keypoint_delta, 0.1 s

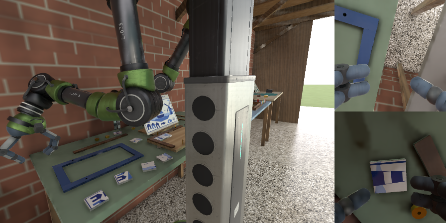R -361 319 995, 1 100 0, 40 -1 -91, 48, tips 0 -33 130, 12 32 131, -12 32 131. L -439 235 449, 0 100 0, -56 0 -83, 48, tips 0 33 130, 12 -32 130, -12 -32 130. Base. Camera 358, -1 21 98, 100 3 0

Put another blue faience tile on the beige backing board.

R502512502499499500498500500t500500500i500500501m500500501 L500500500500500500500500500t500500500i500500500m500500501 B500500500
